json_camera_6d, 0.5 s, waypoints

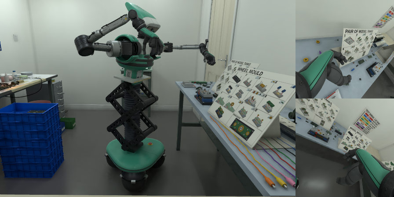R 24 -259 1106, -1 97 26, 97 7 -23, 68, tips 15 5 124, 23 88 125, 6 88 125, -10 40 66, -21 39 59. L 531 -316 1711, -42 71 -57, -90 -38 19, 45, tips 15 -17 124, 24 -77 126, 6 -77 125, -10 -40 66, -22 -39 59. Base. Camera 1164, 2 -97 -26
{"right": {"position": [0.024, -0.259, 1.106], "rotation": [0.240, -0.249, 0.938, 0.971, 0.072, -0.229], "gripper": 0.068, "thumb": [0.015, 0.005, 0.124], "index": [0.023, 0.088, 0.125], "middle": [0.006, 0.088, 0.125], "ring": [-0.010, 0.040, 0.066], "little": [-0.021, 0.039, 0.059]}, "left": {"position": [0.531, -0.316, 1.711], "rotation": [0.083, -0.593, -0.801, -0.904, -0.383, 0.190], "gripper": 0.045, "thumb": [0.015, -0.017, 0.124], "index": [0.024, -0.077, 0.126], "middle": [0.006, -0.077, 0.125], "ring": [-0.010, -0.040, 0.066], "little": [-0.022, -0.039, 0.059]}, "base": [0.000, 0.000, 0.000]}

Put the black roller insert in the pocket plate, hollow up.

{"right": {"position": [0.024, -0.259, 1.106], "rotation": [0.240, -0.249, 0.938, 0.971, 0.072, -0.229], "gripper": 0.068, "thumb": [0.015, 0.005, 0.124], "index": [0.023, 0.088, 0.125], "middle": [0.006, 0.088, 0.125], "ring": [-0.010, 0.040, 0.066], "little": [-0.021, 0.039, 0.059]}, "left": {"position": [0.606, -0.252, 1.725], "rotation": [0.451, -0.791, -0.413, -0.880, -0.471, -0.058], "gripper": 0.045, "thumb": [0.015, -0.017, 0.124], "index": [0.024, -0.077, 0.126], "middle": [0.006, -0.077, 0.125], "ring": [-0.010, -0.041, 0.065], "little": [-0.021, -0.039, 0.059]}, "base": [0.000, 0.000, 0.000]}
